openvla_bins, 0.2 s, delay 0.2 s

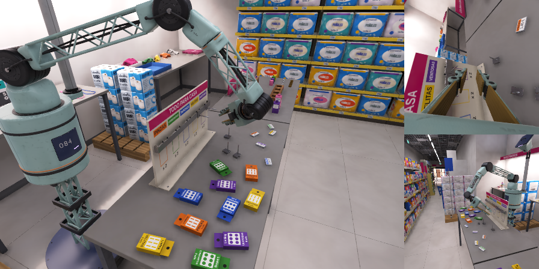R 122 -92 1242, -32 7 94, 39 92 7, 32. Base. Camera 1574, -1 -87 -50

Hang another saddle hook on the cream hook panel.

142 146 114 117 139 76 46 128 128 128
